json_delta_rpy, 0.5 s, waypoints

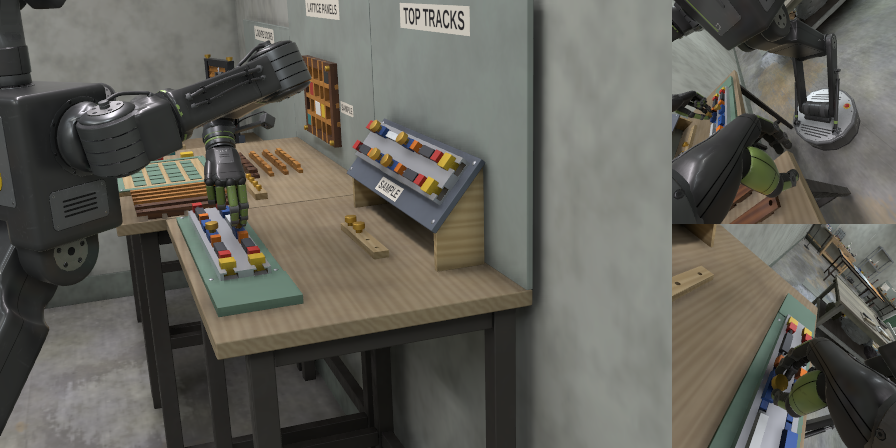R 384 -117 67, 0 0 -100, -64 -77 0, 18, tips 15 31 124, 24 64 125, 6 64 125, -10 40 65, -21 39 59. L 403 322 65, 0 0 -100, 66 75 0, 30, tips 15 -24 124, 24 -69 125, 6 -70 125, -10 -40 66, -21 -39 60. Base. Camera -781 -1276 516, 75 59 -28, 60 -80 -6

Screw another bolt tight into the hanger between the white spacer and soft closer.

{"right": {"position": {"x": 0.4, "y": -0.4, "z": 0.0}, "rotation": {"roll": -0.3, "pitch": -0.2, "yaw": -57.2}, "grip": 0.01, "thumb": {"thumb_x": 4.0, "thumb_y": 31.0, "thumb_z": -12.7}, "index": {"index_x": -2.4, "index_y": -16.5, "index_z": -5.3}, "middle": {"middle_x": -0.5, "middle_y": -16.4, "middle_z": -7.4}, "ring": {"ring_x": 0.1, "ring_y": -0.1, "ring_z": -5.3}, "little": {"little_x": 0.5, "little_y": 0.4, "little_z": -5.0}}, "left": {"position": {"x": 0.7, "y": -0.1, "z": -0.2}, "thumb": {"thumb_x": 0.1, "thumb_y": 0.1, "thumb_z": 0.0}, "index": {"index_x": 0.0, "index_y": 0.2, "index_z": 0.0}, "middle": {"middle_x": 0.0, "middle_y": 0.1, "middle_z": 0.0}, "ring": {"ring_x": 0.0, "ring_y": 0.0, "ring_z": -0.1}, "little": {"little_x": 0.3, "little_y": 0.1, "little_z": 0.1}}, "base": {"forward": 0.0, "left": -0.1, "turn_left": 0.0}}
